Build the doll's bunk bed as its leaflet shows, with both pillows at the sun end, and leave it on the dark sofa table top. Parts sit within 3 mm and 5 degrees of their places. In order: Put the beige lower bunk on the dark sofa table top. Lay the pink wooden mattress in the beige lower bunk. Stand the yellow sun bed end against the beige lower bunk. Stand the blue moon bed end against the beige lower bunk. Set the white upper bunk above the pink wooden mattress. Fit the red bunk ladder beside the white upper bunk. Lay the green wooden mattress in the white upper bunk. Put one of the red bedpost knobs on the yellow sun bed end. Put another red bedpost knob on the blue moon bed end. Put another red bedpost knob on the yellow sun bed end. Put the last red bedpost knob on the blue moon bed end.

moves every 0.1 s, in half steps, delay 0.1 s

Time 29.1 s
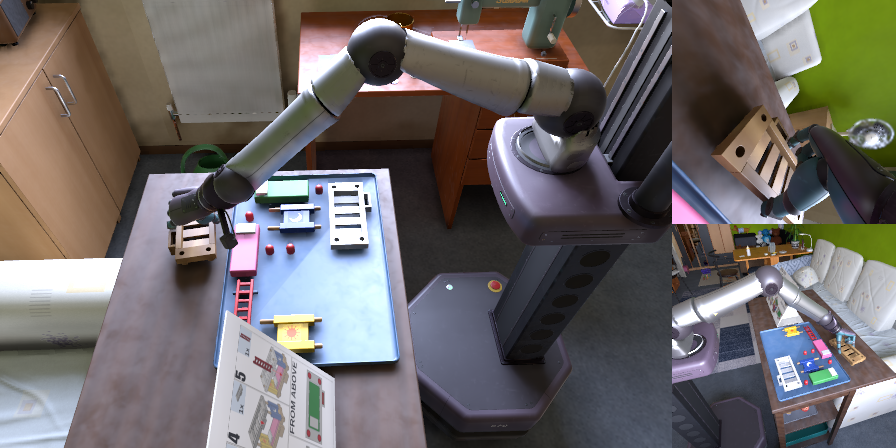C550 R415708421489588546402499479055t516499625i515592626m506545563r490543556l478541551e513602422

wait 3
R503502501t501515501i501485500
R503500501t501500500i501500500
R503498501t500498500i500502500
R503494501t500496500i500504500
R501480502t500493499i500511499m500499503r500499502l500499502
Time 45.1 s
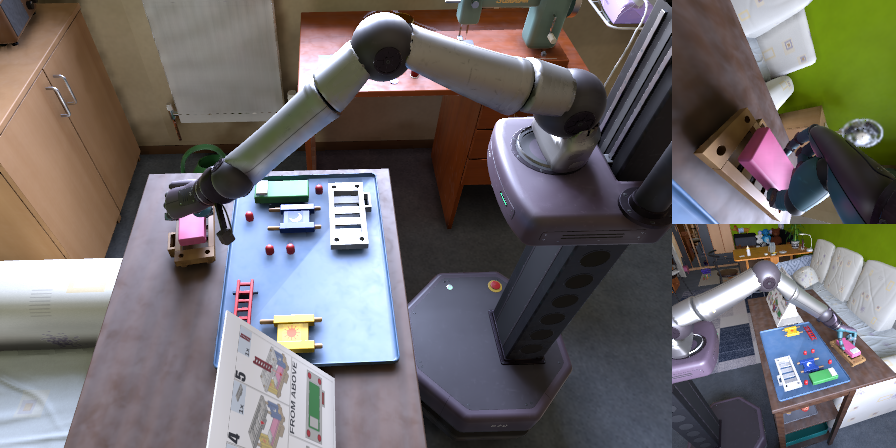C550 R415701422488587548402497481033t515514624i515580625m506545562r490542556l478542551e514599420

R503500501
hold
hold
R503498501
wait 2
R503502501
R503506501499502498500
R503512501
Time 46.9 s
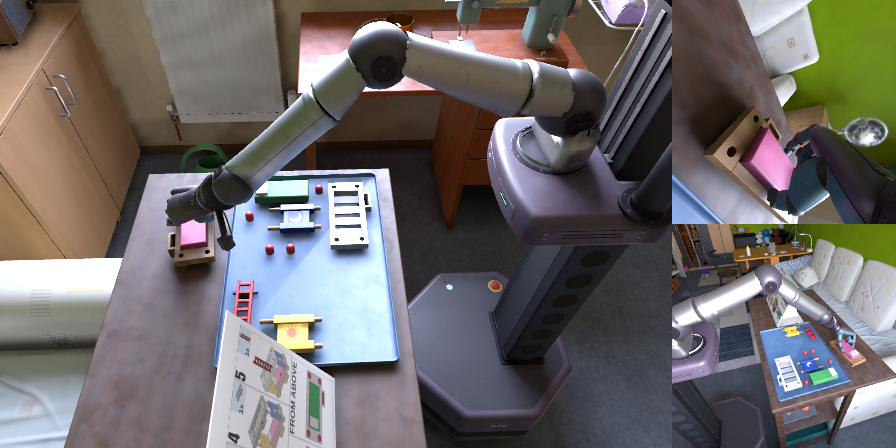C550 R415706422489587548402498481034t514514624i515580625m506545562r490542556l478542551e513602420

Rt500496500i500504500
Rt500489500i500510500m500499503r500499502l500499501
Rt501485500i500513500m500499507r500497503l501497503
Rt501490500i500508500m500498507r500499506l500499504
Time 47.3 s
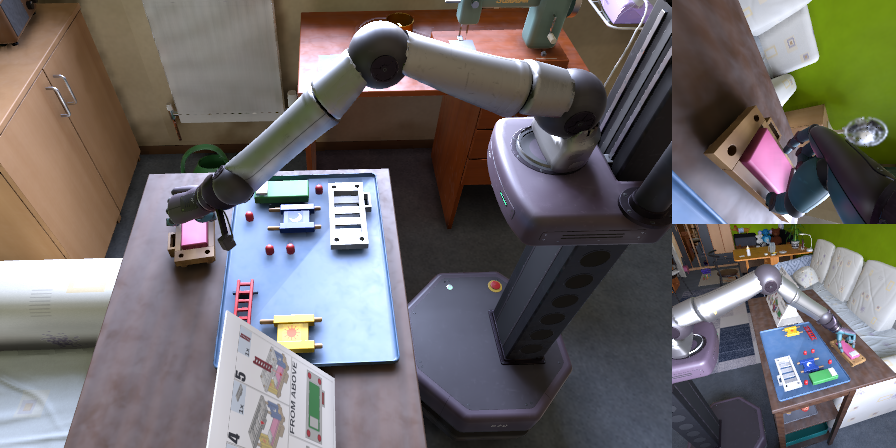C550 R415706422489587548402498481045t514506624i515588625m506544564r490542557l478541551e513602420

Rt501497500m500499507r500499504l500499503
R503482501t500493500i500508500m500500505r500500503l501499506
R503456501497498499500t500493500m500501504r500500502
R514436485491488501500r500500502
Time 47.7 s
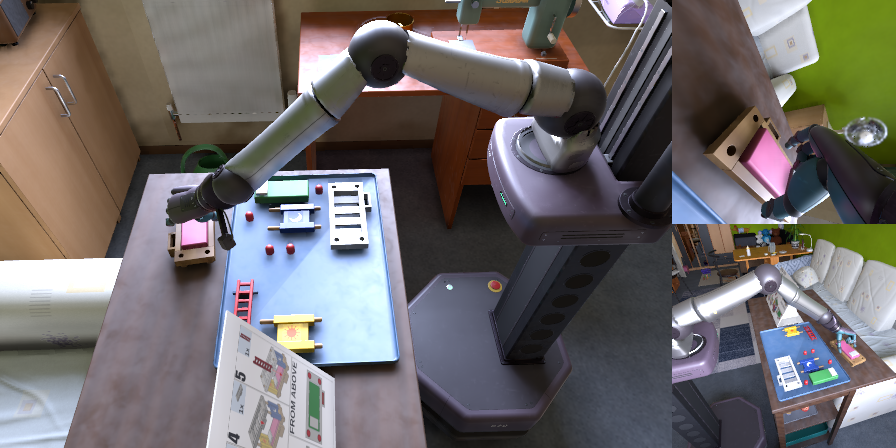C550 R415705422489587548402498481061t515496625i514599626m506543573r490540562l479539557e513601420

R536432464480470506500r500500502
R553448450476460507500r500500502
R556472450477462506500r500500502
R549494462481468503500
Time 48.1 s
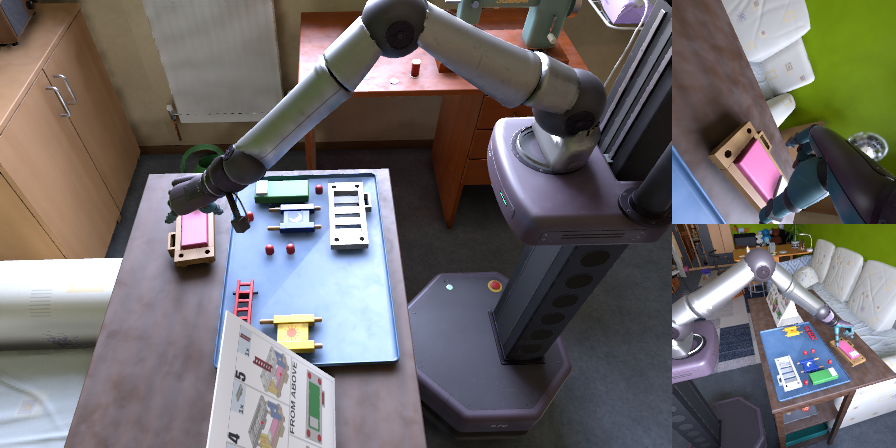C550 R419694415479591537406492466065t515492624i515600626m506544574r490540565l479539559e518589421

R540504470483474504500
R533500473485476506500
R529496471486476507500
R540500459485468510500
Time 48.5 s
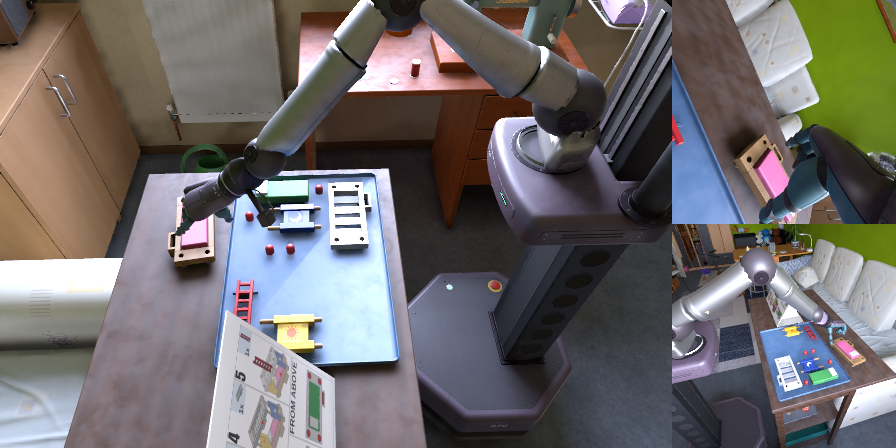C550 R426695409472593525413486453065t515492624i515600626m506544574r490540566l479539559e520586435

R556506443480454516500
R572502425478442517500
R583498408481432511500
R586496396490428500500
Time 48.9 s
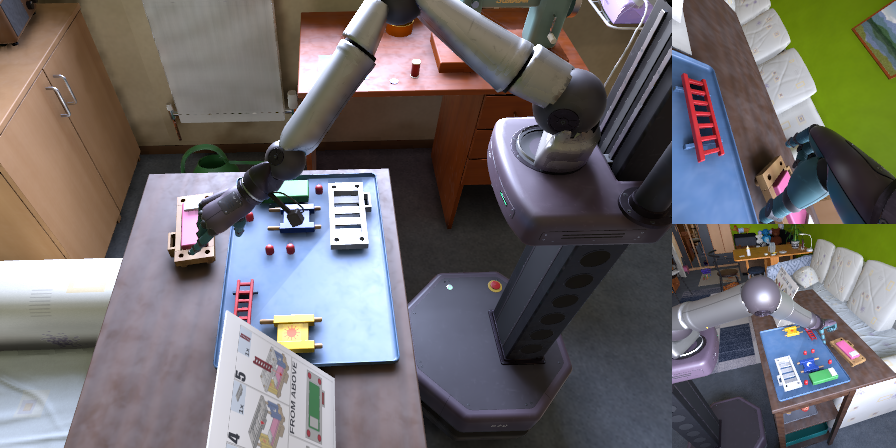C550 R435696398461592507429475434065t515492624i515600626m506544574r490540566l479539559e523597459

R589504389502426482500
R584508392509430467500
R577508400513434455500
R572504406516440448500e468454355
